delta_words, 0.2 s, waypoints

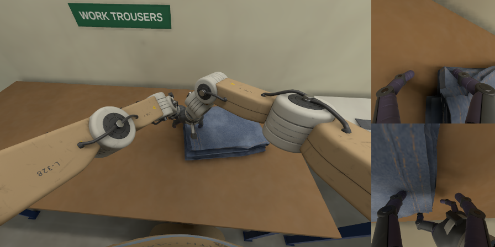R 4 515 437, -15 91 39, -99 -13 -10, 99, tips 0 -63 150, 0 53 151. L -15 561 552, 25 77 59, 92 -38 10, 75, tips 0 47 145, 0 -45 147. Base. Head 3 49. Camera 1414, 0 75 66, 100 0 0

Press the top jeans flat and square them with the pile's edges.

R up 7 near 1 tipleft 1 open 16t500495497i500511496 L down 1 near 1 tipaway 0 close 3t500497501i500500500 B500500500
